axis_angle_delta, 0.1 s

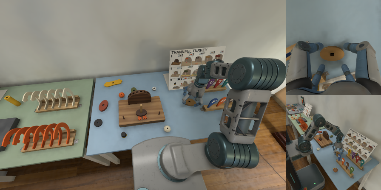R 427 -242 49, -1 0 -100, 93 37 -1, 87, tips 0 -54 157, 53 0 157, 0 53 157, -53 0 157. Base. Head -7 54. Camera 13 153 743, 58 -8 -81, -13 -99 0

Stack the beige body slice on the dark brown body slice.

position: 0.1 -0.6 -0.2; rotation: -0.08 -0.76 -0.64 0.6; gripper: 8.8; thumb: 0.0 0.0 0.0; index: 0.0 0.0 0.0; middle: 0.0 0.0 0.0; ring: 0.0 0.0 0.0
